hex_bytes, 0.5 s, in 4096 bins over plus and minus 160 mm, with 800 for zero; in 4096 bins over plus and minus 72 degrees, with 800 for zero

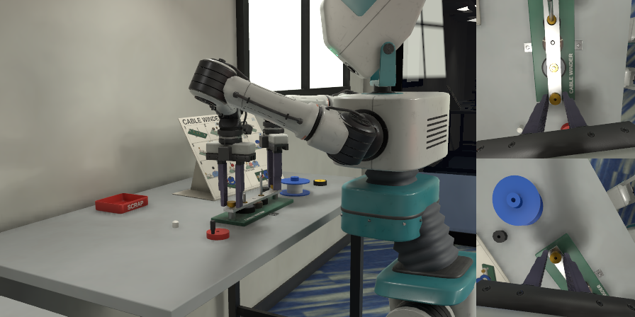R 109 337 1624, 0 100 0, 28 0 -96, 37. L -24 337 1401, 0 100 0, 91 0 -42, 34. Base. Camera 394, 0 15 99, 100 2 0

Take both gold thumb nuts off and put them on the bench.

8008008007FE801B04B607FC7FD8008007FFB02B60800800800
